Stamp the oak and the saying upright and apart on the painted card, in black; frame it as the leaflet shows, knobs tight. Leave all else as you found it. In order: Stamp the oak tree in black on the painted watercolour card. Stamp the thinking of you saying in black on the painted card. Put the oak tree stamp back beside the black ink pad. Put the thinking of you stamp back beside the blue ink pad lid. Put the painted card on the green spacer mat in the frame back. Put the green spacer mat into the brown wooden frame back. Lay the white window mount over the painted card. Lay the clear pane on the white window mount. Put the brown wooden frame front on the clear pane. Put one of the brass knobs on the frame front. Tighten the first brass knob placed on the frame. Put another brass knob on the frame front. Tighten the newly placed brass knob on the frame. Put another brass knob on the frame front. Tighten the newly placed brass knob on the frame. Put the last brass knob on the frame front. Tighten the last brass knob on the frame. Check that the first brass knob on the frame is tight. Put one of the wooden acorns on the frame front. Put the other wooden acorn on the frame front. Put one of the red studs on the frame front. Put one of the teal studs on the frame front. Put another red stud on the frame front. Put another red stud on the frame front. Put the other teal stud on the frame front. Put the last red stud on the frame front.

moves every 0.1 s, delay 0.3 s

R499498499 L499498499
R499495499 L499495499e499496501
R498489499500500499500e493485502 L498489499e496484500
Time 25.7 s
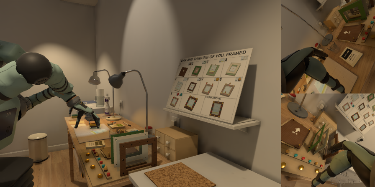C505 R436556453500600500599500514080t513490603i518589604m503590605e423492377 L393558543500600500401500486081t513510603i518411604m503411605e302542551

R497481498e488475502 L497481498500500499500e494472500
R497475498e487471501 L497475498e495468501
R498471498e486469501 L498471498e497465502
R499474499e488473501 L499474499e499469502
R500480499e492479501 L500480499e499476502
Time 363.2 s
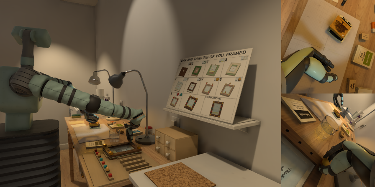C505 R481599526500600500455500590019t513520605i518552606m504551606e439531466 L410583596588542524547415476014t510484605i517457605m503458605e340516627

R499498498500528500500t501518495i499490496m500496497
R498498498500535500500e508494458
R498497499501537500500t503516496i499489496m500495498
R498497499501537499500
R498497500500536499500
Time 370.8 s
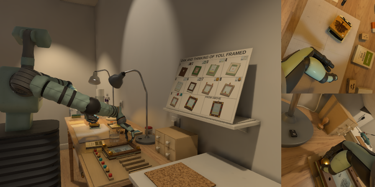C505 R481600526500600500583500445014t513524604i518551606m503551605e436535471 L410583597588542524547415477014t510484605i517457605m503458605e340516627

R498496499t499500500i500501500m500501500
Rt500499500
R499495498500499500500t500498500i500501500m500502500
R499491498500492500500i500501499m500502499
R499487499500482500500t500496499i500504499m500505499
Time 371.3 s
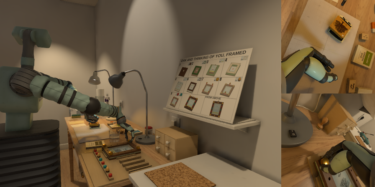C505 R481599526500600500584500445017t513523605i518553606m503553605e436535471 L410583596588542524547415476014t510484605i517457605m503458605e340516627

R499489499500467500500t500495500i500508499m500506500
R499494498500453501500t500497500i499506500
R499497498500447501500e511486458
R499498499500445501500t500501500
R499498499500445501500
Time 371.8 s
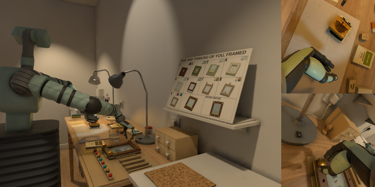C505 R480595526501600499596499472025t513519604i518557605m503557604e439533462 L410583597588542524547415477014t510484605i517457605m503458605e340516627

R499499499501446501500i500499500
R499499499501451502500e506480491
R500498499501459501500e506479502
R501497499501463500500
R501496499501461500500
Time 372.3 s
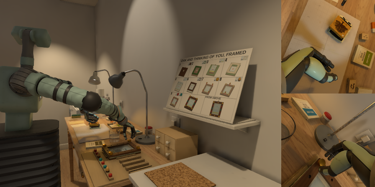C505 R480595526500600498566502575029t513519604i517560605m503560605e444522443 L410583596588542524547415476014t510484605i517457605m503458605e340516627

R500497500501457501500
R499498499501452501500
R499499499500450501500
R498499500500465501500
R497499501500486500500
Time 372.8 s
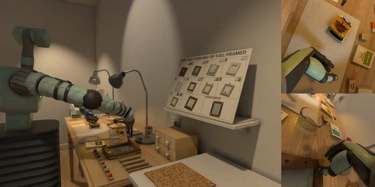C505 R480595526501600498494502600028t513519604i517560605m503560605e443528450 L410583596588542524547415476014t510484605i517457605m503458605e340516627

R498498499
hold
Rt500501500i500498500m501499500
R499504499500500500500t500504500i500494500m501495500
R498510500
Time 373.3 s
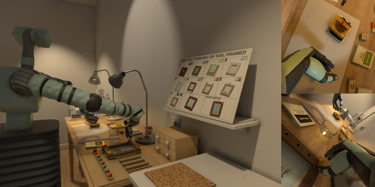C505 R480595526500600500453501589028t513519604i517560605m503560605e441529462 L410583597588542524547415476014t510484605i517457605m503458605e340516627

R498510500t500504500i500494500m500495500
R499505499t500504500i500494500m500495500
Rt500499500i500494500m500495500
R498499498i500499499m500495500
Rt500502500i500496499m499500500
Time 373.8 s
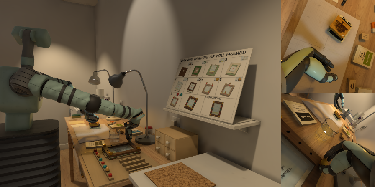C505 R480599526500600499453500589020t513522604i517554606m504555605e439531465 L410583596588542524547415476014t510484605i517457605m503458605e340516627

R499499498t501510498i500493498m500499499
Rt501516496i500489497m500497498
Rt501515496
Rt501515496i499489496m500495498
R499498499500501500500
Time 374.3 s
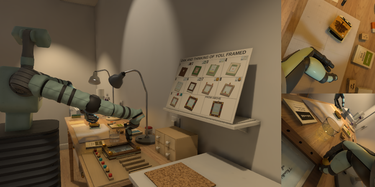C505 R480599526500600499453501589016t513523604i518552606m503552605e439531465 L410583596588542524547415476014t510484605i517457605m503458605e340516627

R499498499500513500500
R499498499500527500500i499489496
R499498498501535500500t501516495i499488496
R499498498501538499500t502517495e508487467
R499498499501537499500
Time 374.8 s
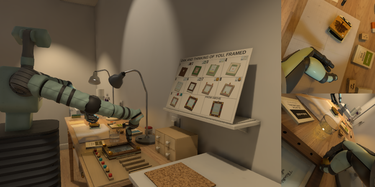C505 R480600526500600499473501596015t513523604i518551605m503551605e441532456 L410583597588542524547415477014t510484605i517457605m503458605e340516627

R499498499501536500500m501495498
R499498499500534500500
R498498499500532500500
R498498499501532500500
R499498499501534500500
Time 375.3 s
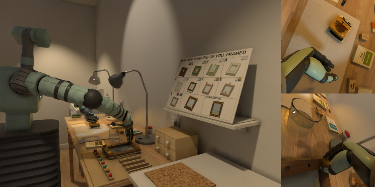C505 R480600526500600499541501591015t512524604i518551606m504552605e445520446 L410583596588542524547415476014t510484605i517457605m503458605e340516627

R499498499500539500500
R499498499500545499500
R499498499500550499500e494515527
R499498499499553499500
R499498499499555499500
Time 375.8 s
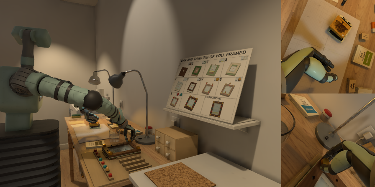C505 R481600526499600500591501542015t512524604i518551606m504552605e443527449 L410583596588542524547415476014t510484605i517457605m503458605e340516627

R499498499499555499500e485510549
R498498498499541499500
R497497499499519500500t504516495m500494498
hold
R498498498500501500500
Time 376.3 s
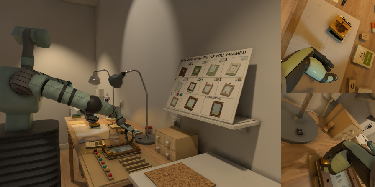C505 R481600526500600500587500451015t512524604i518551606m504552605e438532469 L410583597588542524547415477014t510484605i517457605m503458605e340516627

hold
hold
R498497499t500508498i499494498m500497499
Rt499500500i500499500m500501500
R499496499t500499500i500501500
